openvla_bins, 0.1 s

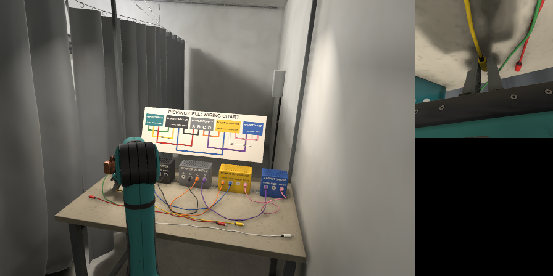R -469 257 1367, -50 76 42, -33 28 -90, 12. Base. Camera 721, 3 -95 -31

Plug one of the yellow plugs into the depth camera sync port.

127 121 128 128 141 133 1 128 128 128
